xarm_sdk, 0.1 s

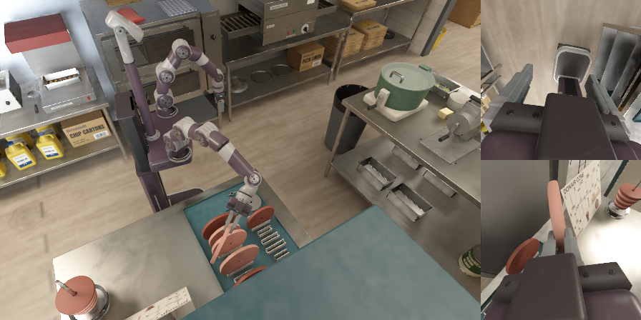R 157 -759 360, -68 -58 -45, -72 65 25, 16. L 398 186 229, 0 0 -100, 0 -100 0, 94. Base. Camera 18 -1301 1398, 22 63 -75, 94 -33 0
right.set_servo_cartesian([157.4, -759.5, 359.8, 151.4, -59.2, -107.0])
right.set_gripper_position(143)
left.set_servo_cartesian([397.6, 185.9, 228.9, -179.9, 0.2, 0.0])
left.set_gripper_position(850)
base.move(0.0, 0.0, 0.0)

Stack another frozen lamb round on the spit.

right.set_servo_cartesian([103.3, -766.6, 364.2, 139.0, -58.9, -96.4])
right.set_gripper_position(0)
left.set_servo_cartesian([397.4, 186.1, 228.9, -180.0, 0.1, 0.0])
base.move(-0.1, 0.0, 0.0)
